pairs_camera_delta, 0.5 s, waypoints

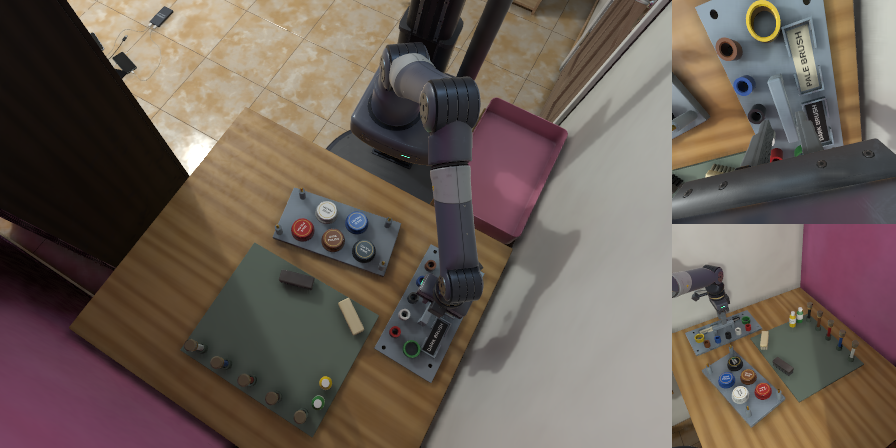R 239 193 1029, -1 35 94, 86 49 -17, 32. Base. Camera 1116, 1 -34 -94

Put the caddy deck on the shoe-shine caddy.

position x=+1 y=+11 z=+34 | base forward=+0 left=+0 turn_left=+0.0
